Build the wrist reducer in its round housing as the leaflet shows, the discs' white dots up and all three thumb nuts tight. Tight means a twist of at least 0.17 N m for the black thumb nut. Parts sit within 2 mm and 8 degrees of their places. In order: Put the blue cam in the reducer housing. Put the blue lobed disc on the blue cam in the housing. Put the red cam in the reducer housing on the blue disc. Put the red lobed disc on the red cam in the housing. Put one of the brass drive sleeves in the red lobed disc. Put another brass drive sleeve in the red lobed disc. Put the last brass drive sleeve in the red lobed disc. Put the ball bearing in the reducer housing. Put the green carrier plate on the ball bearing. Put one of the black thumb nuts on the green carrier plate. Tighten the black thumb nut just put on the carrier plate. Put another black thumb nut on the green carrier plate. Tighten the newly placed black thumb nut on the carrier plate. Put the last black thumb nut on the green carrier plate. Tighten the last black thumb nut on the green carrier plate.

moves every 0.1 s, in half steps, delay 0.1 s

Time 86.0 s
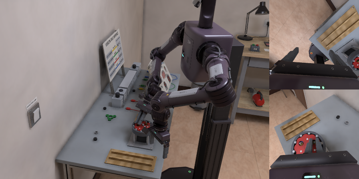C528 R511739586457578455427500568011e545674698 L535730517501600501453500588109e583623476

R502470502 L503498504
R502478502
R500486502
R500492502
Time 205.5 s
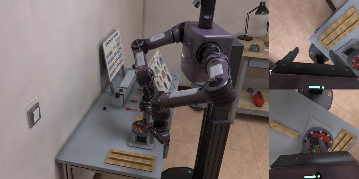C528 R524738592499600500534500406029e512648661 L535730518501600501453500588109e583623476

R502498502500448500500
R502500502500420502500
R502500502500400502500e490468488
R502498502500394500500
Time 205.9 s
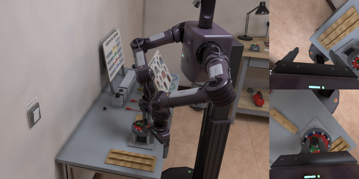C528 R524738592499600500566500425029e511646660 L535730518501600501453500588109e583623476

R502498502500392500500
R503500504500392500500
R501498504500392502500e492464481
R500498502500392502500
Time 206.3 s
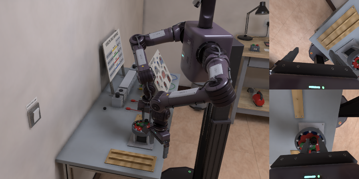C528 R524738592500600499600500508029e509636657 L535730518501600501453500588109e583623476

R502498502500392502500
R502498502500392500500e498466476
R502498502502390500500
R500498502500392502500
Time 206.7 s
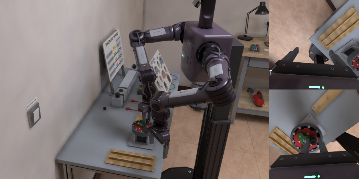C528 R524738592500600499569501572029e508630653 L535730518501600501453500588109e583622476

R502498502500392502500e501464473
R503498504500392500500
R500498502500392500500e503460473
R500500502500392500500e503476481
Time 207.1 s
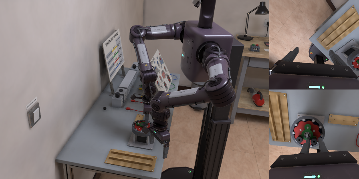C528 R524738592499600500494500600029e508622648 L535730518501600501453500588109e583622476

R502500502500392502500e501496494
R503498504500392502500e500498498
R501496504500390500500e500498500
R500498502500392500500e500504498
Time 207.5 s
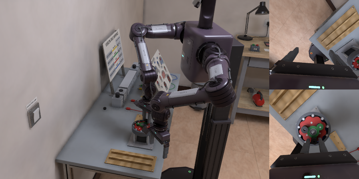C528 R524738592499600500422500563029e509619646 L535730518501600501453500588109e583622476

R502500502500392500500e500504498
R502500502500392502500e500502498
R502500502500392502500e500502498
R502498502500390500500e501500496
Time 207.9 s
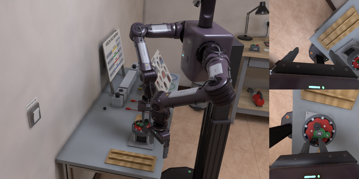C528 R524738592499600500401499485029e509619646 L535730518501600501453500588109e583622476

R500498502500390500500e501498496
R502498502500392500500e500500498
R502498502500396502500e501496494
R503500504500412502500
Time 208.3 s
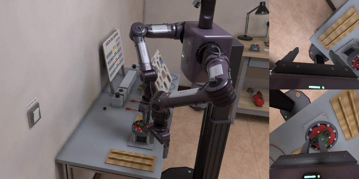C528 R524738592500600499445499417029e509618645 L535730518500600501453500588109e583622476

R503500504500434500500
R500498502500464500500
hold
R502500502500498500500
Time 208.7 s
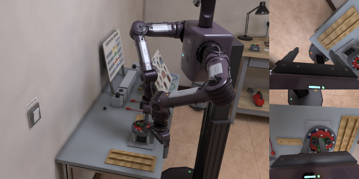C528 R524738592499600499492499400029e510615643 L535730518501600501453500588109e583622476

R502500502500500500489
hold
hold
hold
